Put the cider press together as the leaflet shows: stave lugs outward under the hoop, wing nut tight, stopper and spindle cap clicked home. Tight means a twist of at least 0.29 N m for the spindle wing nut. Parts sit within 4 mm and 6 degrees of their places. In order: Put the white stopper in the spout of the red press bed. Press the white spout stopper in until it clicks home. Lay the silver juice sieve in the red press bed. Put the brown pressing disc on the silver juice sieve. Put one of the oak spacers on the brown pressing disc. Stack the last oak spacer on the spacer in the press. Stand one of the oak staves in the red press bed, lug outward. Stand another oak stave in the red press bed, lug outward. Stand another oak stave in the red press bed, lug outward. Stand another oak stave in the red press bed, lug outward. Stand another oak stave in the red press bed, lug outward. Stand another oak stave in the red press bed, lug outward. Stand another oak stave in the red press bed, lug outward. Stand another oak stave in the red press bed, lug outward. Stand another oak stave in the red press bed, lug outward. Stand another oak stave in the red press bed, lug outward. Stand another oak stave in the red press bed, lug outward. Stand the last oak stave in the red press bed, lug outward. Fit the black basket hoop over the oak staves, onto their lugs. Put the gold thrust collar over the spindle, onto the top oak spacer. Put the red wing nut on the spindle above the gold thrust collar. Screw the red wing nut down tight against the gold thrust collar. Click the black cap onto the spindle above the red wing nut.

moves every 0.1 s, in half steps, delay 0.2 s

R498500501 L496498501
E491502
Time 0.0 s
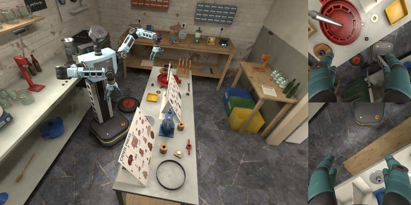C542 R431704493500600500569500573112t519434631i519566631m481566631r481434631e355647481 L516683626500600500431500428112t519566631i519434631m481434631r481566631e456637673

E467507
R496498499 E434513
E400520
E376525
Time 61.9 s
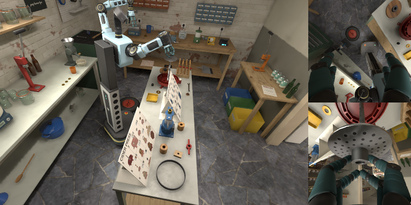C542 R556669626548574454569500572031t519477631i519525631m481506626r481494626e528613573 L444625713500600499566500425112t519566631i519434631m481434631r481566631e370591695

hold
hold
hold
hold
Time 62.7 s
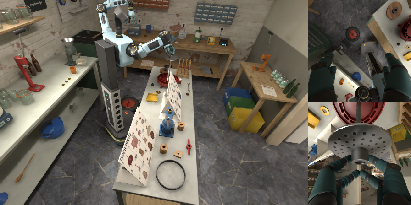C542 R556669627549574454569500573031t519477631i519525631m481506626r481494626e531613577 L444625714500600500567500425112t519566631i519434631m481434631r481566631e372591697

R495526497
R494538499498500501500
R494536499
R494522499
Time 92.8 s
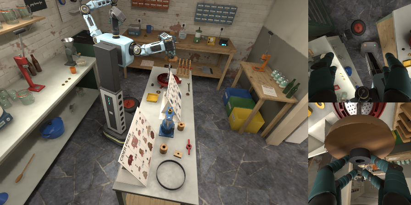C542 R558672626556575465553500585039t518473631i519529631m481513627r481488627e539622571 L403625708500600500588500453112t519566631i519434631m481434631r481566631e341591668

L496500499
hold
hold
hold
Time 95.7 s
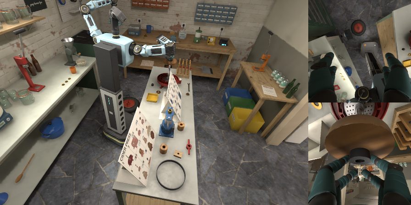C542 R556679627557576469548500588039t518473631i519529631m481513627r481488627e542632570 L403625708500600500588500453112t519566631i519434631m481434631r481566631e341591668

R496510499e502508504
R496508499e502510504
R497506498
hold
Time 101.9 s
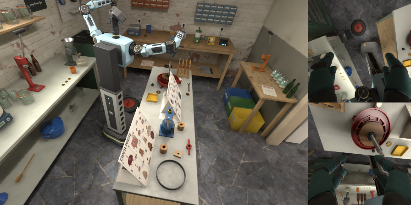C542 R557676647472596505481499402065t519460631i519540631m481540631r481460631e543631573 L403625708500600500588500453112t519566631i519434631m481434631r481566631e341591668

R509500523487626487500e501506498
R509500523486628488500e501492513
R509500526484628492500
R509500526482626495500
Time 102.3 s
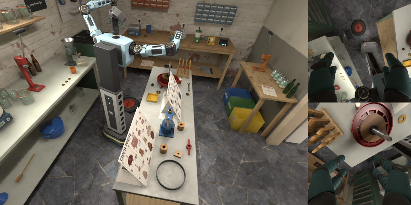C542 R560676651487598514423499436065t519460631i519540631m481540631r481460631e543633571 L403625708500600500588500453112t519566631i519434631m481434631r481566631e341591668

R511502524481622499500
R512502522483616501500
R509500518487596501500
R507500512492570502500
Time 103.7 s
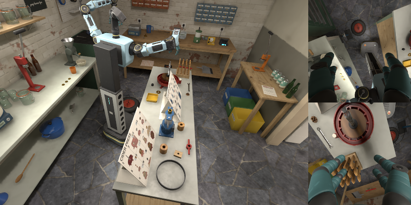C542 R564676658500600500416500555065t519460631i519540631m481540631r481460631e542626584 L403625708500600500588500453112t519566631i519434631m481434631r481566631e341591668

B487496500
B483495500
B478494500
B474494500
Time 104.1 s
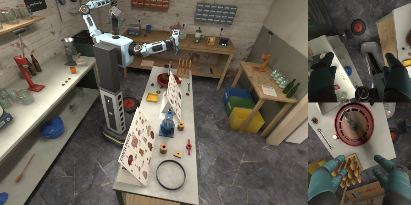C542 R563676654500600500416500555065t519460631i519540631m481540631r481460631e541626579 L402625705500600500588500453112t519566631i519434631m481434631r481566631e340591663

B470492500
B466491499
B462490499
B459489500
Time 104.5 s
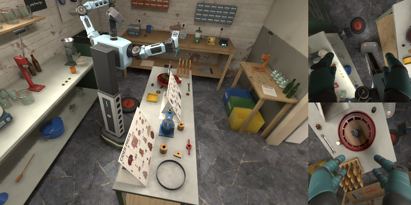C542 R560676644500600500416500555065t519460631i519540631m481540631r481460631e539626570 L399625694500600500588500453112t519566631i519434631m481434631r481566631e337591654

B455488500
B451487500
B448486500
B445485500
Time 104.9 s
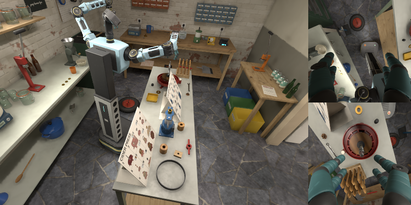C542 R556676624500600500417500555065t519460631i519540631m481540631r481460631e533626547 L395625674500600500588500452112t519566631i519434631m481434631r481566631e332591631

B442485499
B439484499
B437483500
B435483500
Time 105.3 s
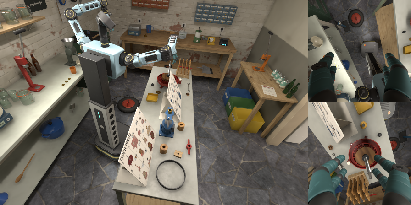C542 R551676603500600500417500555065t519460631i519540631m481540631r481460631e529626528 L390625653500600500588500452112t519566631i519434631m481434631r481566631e328591613

B433483500
B431482500
B430481500
B428481499
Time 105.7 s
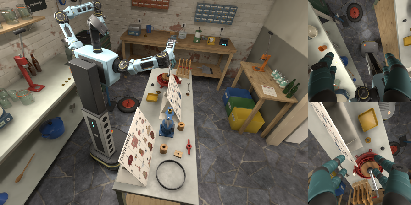C542 R544676574500600500417500555065t519460631i519540631m481540631r481460631e522626500 L383625625500600500588500452112t519566631i519434631m481434631r481566631e321591585

B427481499
B426480499
B426480500
B426480500
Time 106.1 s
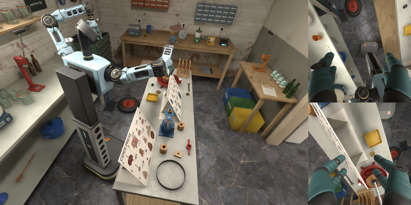C542 R536676543500600500417500555065t519460631i519540631m481540631r481460631e515626469 L376625594500600500588500452112t519566631i519434631m481434631r481566631e314591554

B426481500
B427481499
B427481499
B428481500
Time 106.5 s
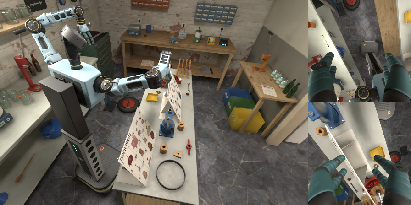C542 R529676511500600500417500555065t519460631i519540631m481540631r481460631e507626437 L368625562500600500588500452112t519566631i519434631m481434631r481566631e306591522

B429481500
B431481500
B432482500
B434483499
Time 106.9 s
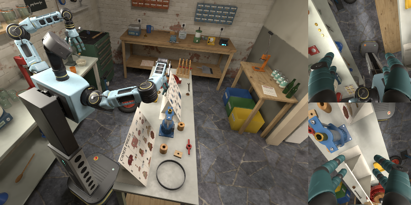C542 R520676476500600500417500555065t519460631i519540631m481540631r481460631e497626399 L359625527500600500588500452112t519566631i519434631m481434631r481566631e297591484

B436483499
B439483500
B441484500
B444485500
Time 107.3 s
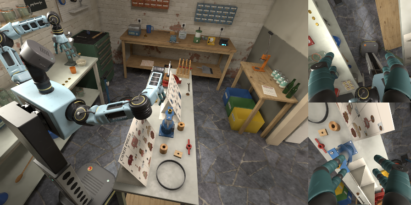C542 R514676451500600500417500556065t519460631i519540631m481540631r481460631e492626377 L354625502500600500588500452112t519566631i519434631m481434631r481566631e292591463

B447486500
B450487500
B453488499
B457489499
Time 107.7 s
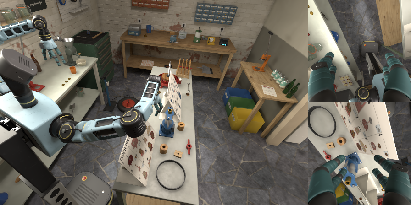C542 R508676426500600500417500556065t519460631i519540631m481540631r481460631e486626353 L348624478500600500588500452112t519566631i519434631m481434631r481566631e286591438

B461490500
B465491500
B469491500
B473492500
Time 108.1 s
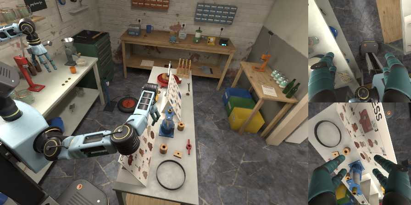C542 R503676407500600500417500556065t519460631i519540631m481540631r481460631e481626334 L343624459500600500588500452112t519566631i519434631m481434631r481566631e281591420

B477494500
B481496500
B486496500
B490497500
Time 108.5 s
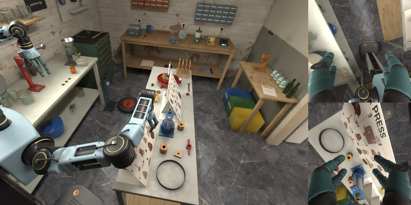C542 R501676395500600500417500556065t519460631i519540631m481540631r481460631e478626322 L340625447500600500588500452112t519566631i519434631m481434631r481566631e278591408

B495499500
B498499501
B497496503
B494491508
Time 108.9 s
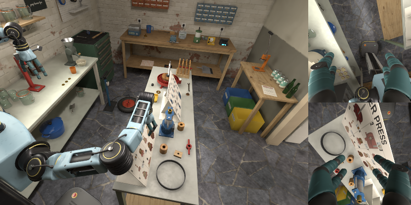C542 R499676390500600500417500556065t519460631i519540631m481540631r481460631e477626317 L339624442500600500588500452112t519566631i519434631m481434631r481566631e277591403

B490486513
B487481517
B483476521
B480471525
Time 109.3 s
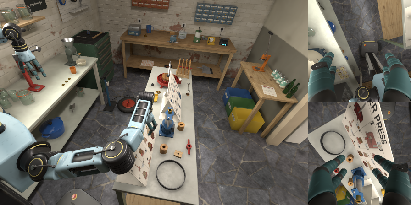C542 R499676391500600500416500554065t519460631i519540631m481540631r481460631e479626316 L338625440500600500589500454112t519566631i519434631m481434631r481566631e277591397

B477466529
B475462533
B473458537
B470454540
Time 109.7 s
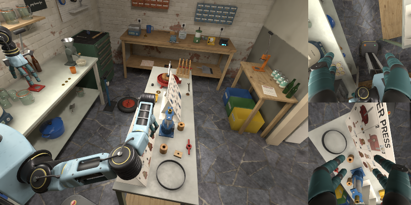C542 R502676388500600500411500547065t519460631i519540631m481540631r481460631e489626311 L337625422500600500592500461112t519566631i519434631m481434631r481566631e280591372

B468451543
B466448545
B464445547
B463442550
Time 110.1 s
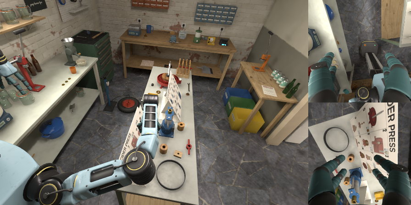C542 R505676385500600500407500537065t519460631i519540631m481540631r481460631e499626308 L337625402500600500596500471112t519566631i519434631m481434631r481566631e285591350

B462440552
B461439553
B460438553
B460438554
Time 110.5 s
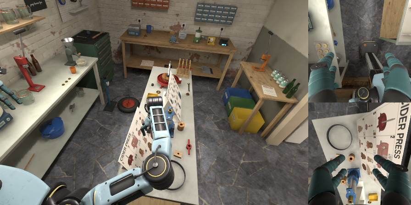C542 R511676382500600500402500521065t519460631i519540631m481540631r481460631e520626305 L342625370500600500599500488112t519566631i519434631m481434631r481566631e302591306

B460437554
B460437554
B460438554
B461440553
